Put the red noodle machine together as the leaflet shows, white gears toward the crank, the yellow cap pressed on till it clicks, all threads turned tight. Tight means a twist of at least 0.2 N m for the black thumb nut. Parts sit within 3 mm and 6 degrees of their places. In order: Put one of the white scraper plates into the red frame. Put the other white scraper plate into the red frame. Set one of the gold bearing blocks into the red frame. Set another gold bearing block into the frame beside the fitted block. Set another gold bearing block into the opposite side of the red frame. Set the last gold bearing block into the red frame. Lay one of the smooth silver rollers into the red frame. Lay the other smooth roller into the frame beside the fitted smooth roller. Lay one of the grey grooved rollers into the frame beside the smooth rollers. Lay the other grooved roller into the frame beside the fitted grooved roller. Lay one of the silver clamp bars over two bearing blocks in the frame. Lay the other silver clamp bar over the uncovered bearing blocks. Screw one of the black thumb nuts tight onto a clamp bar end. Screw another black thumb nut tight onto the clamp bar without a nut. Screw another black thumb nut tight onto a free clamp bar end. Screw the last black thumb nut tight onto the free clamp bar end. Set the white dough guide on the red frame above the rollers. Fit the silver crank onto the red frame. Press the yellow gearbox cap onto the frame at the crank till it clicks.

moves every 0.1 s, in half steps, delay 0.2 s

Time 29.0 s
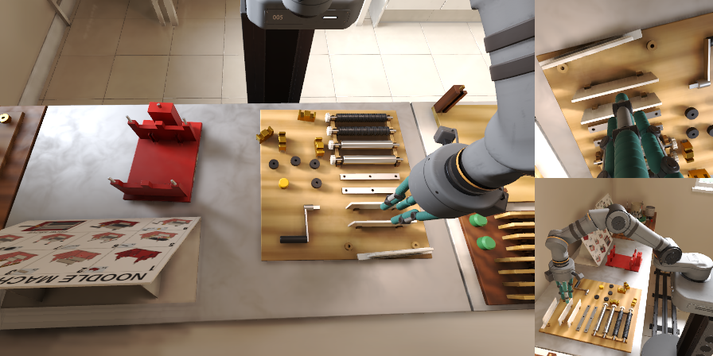C568 R570629285499600500414500449024e546533334

hold
hold
hold
R500504500
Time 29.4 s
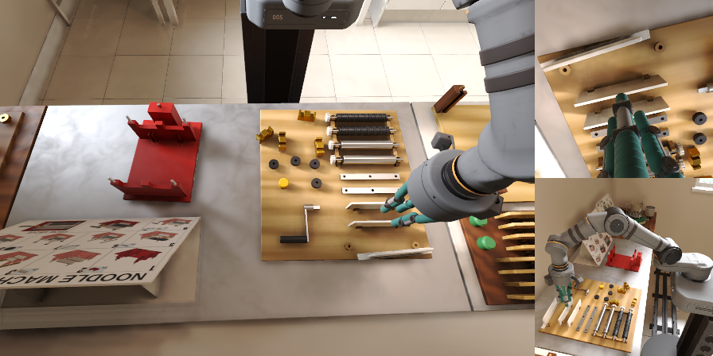C568 R571632285500600500414500449024e548535333

R500524496
R500544493
R501552494
R503548498500500500500
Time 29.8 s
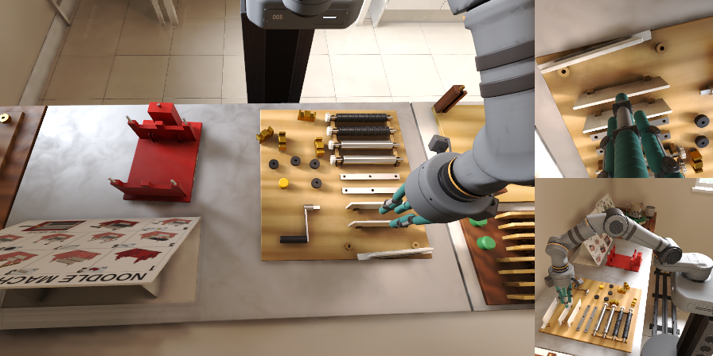C568 R571635284500600500414500448024e548536332

R500536500
R500524500
hold
R500504500
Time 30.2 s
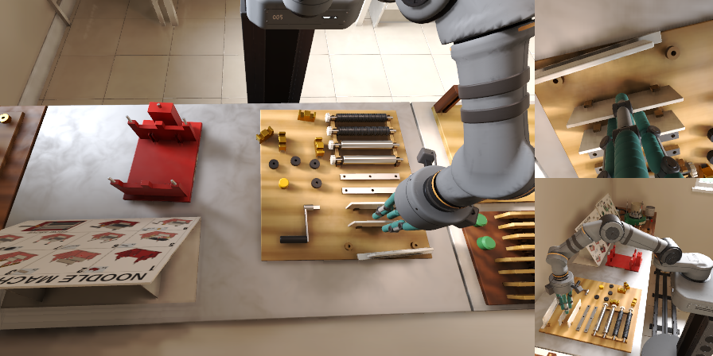C568 R571644284500600501414500448024e549542330

R500500500
R500500500500500500482
hold
hold
hold
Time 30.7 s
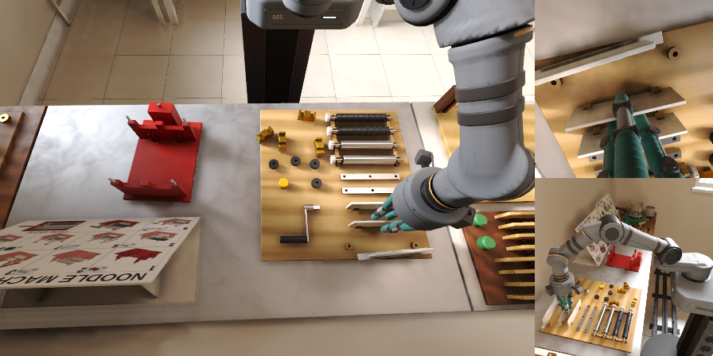C568 R571645284500600500414500448023e549543329

hold
hold
R500500500500500500496
hold
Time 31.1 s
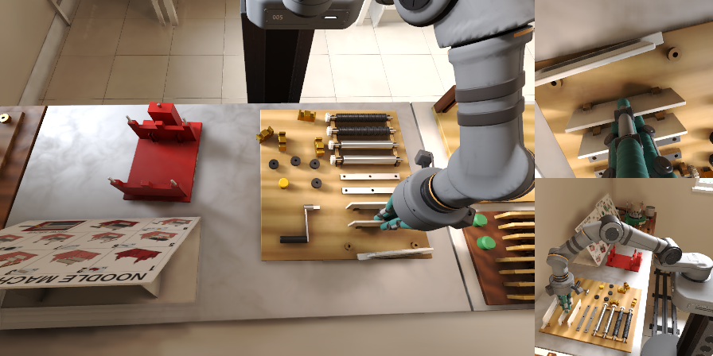C568 R571646283500600500414500448010e549543329

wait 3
R498476501
R497450502500502500500
R489426505501504502500
R481414507501506502500
R474408507502510499500
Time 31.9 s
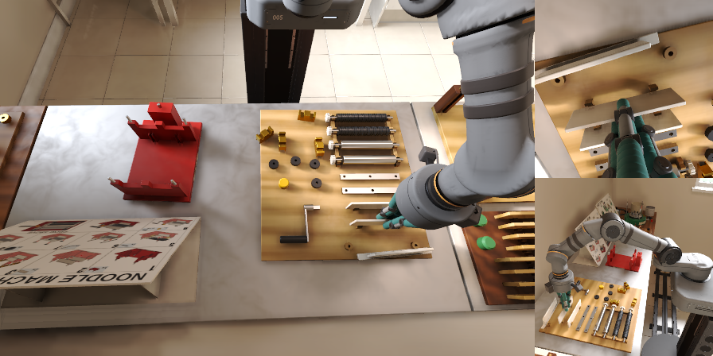C568 R571640284500600500414500449010e548540331

R468408508503512501500
R456420513501516502500
R447438516501520502500
R433456520501524502500
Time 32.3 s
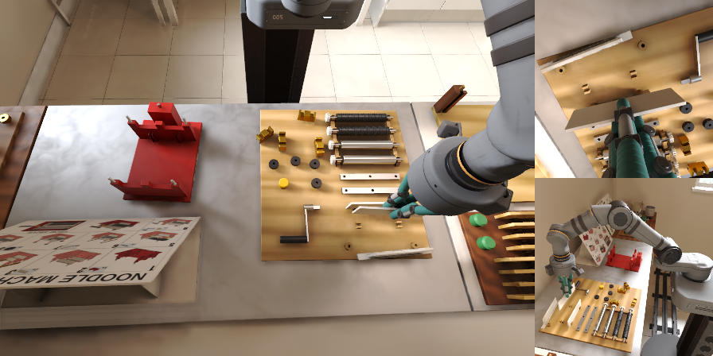C568 R565621285500600500411500455010e543529336

R420470523501528502500
R411484527502532499500
R405494528502534499500
R400498529501536502500
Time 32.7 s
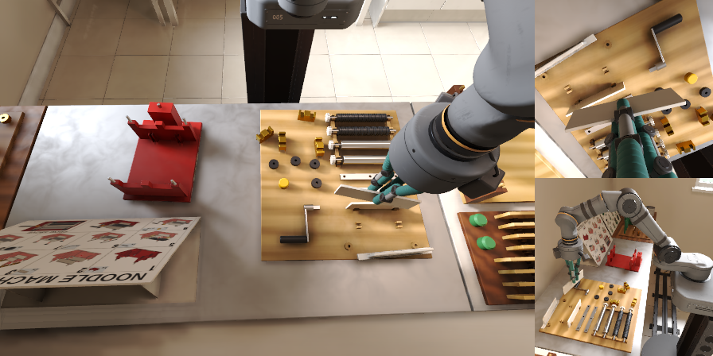C568 R551610290499600500404499472010e534519343

R401500530501536502500
R402500532501536502500
R400498532501536502500
R399498530501536502500
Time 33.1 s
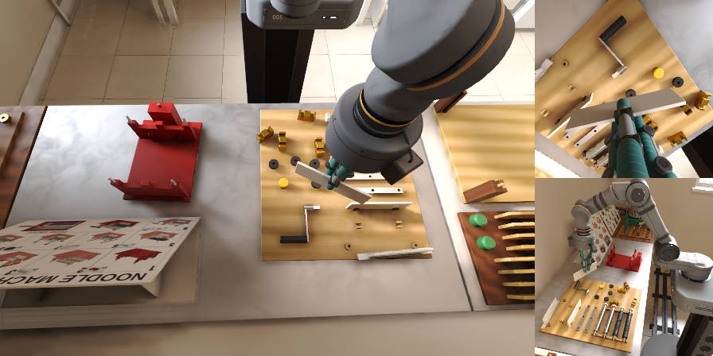C568 R530609296500600500400500498010e521512349

R401500530501536502500
R401500530501536502500
R401500530501536502500
R400500532501536502500
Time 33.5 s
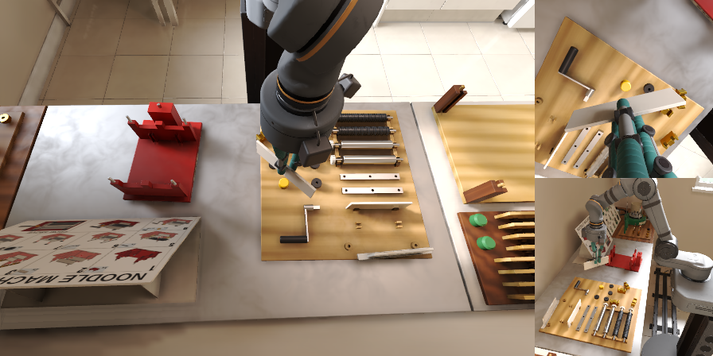C568 R508609303500600500403500526010e509509354

R399500530500536500500
R400500532500536500500
R401500530501534502500
R403500529501534502500
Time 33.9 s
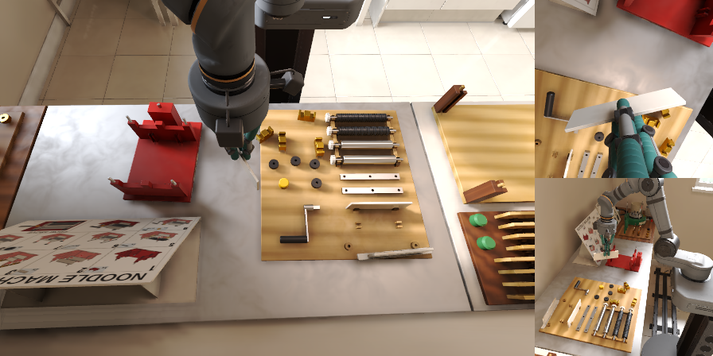C568 R486609309500600501414500552010e498507359

R402504528501536502500
R405510528499534503500
R409520528499532503500
R421538525499528503500
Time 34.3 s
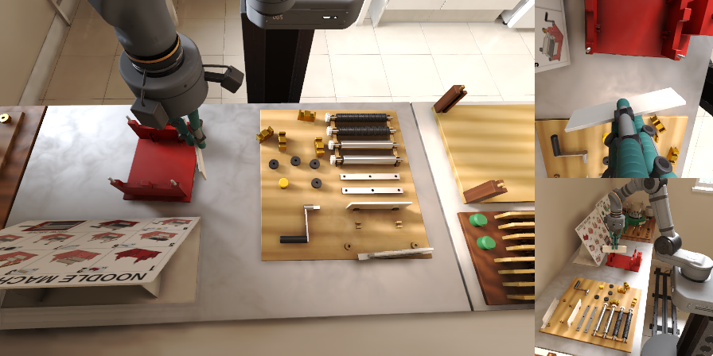C568 R466609315500600501429499570010e487508361

R436556518500524500500
R456568513500516500500
R475568509499510503500
R490550504
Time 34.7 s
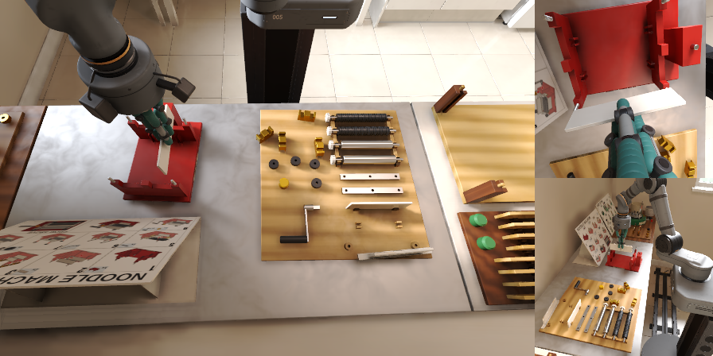C568 R446618321500600501449499586010e475512359

R500526500
hold
R500502500
hold
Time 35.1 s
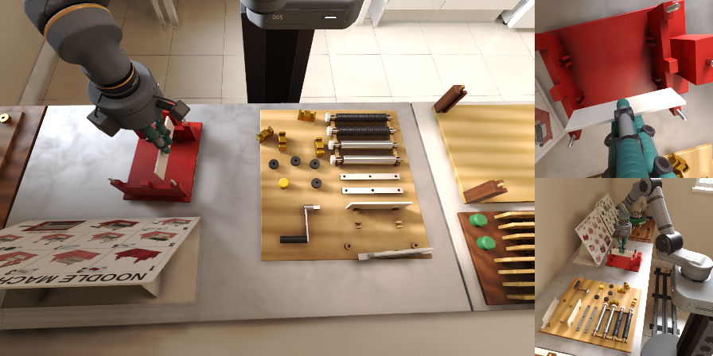C568 R443629322499600501453498588010e470516356

hold
R500502496498500501500
R499506494
R500516496499500503500
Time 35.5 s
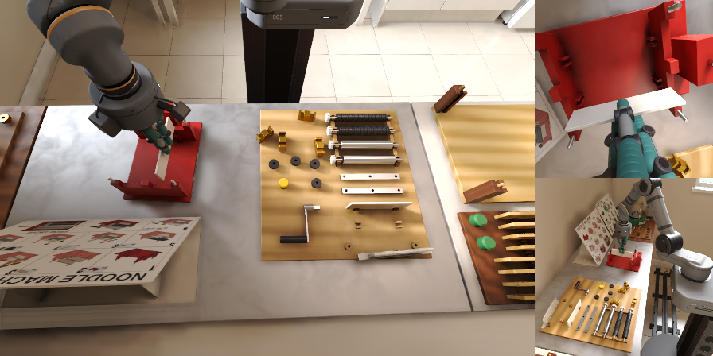C568 R442629322499600501453499588010e470516355

R501524497
R500528500
R501530502
R500530500
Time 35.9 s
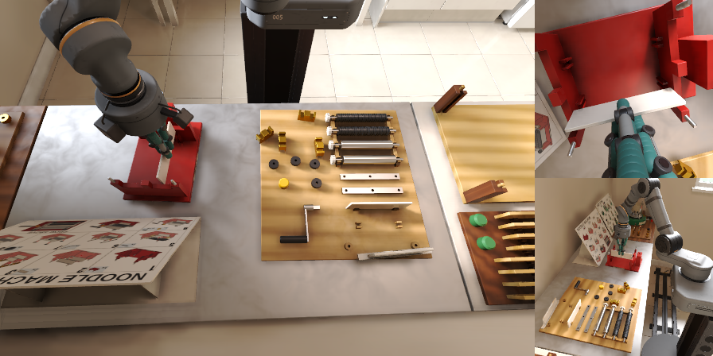C568 R442633321497600500453498588010e470517354

R500530500
R500528500
R501528502
R500524500
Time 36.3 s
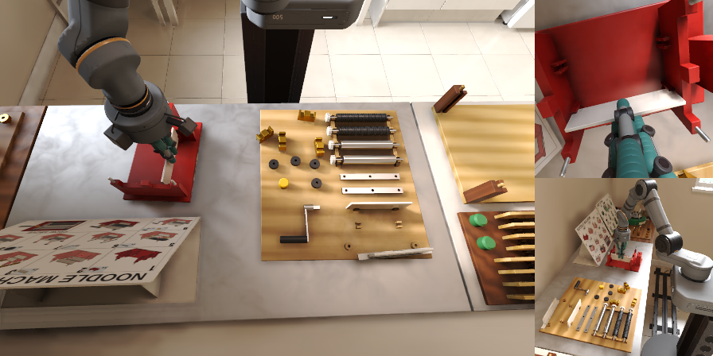C568 R442640321497600500453498588010e468521351

R500518500
R500510500
hold
hold
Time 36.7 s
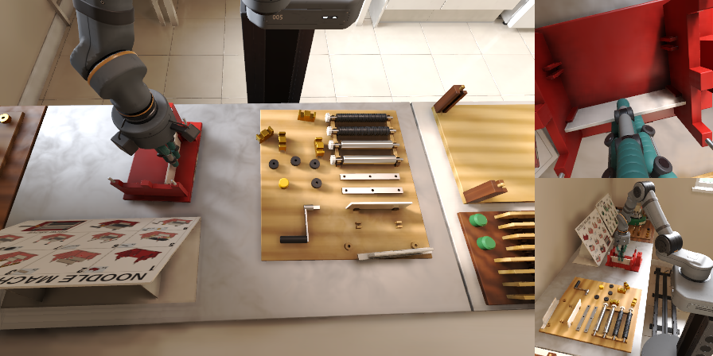C568 R442645321497600500453498588010e466524349

R500502500500500500510
hold
hold
R500500500
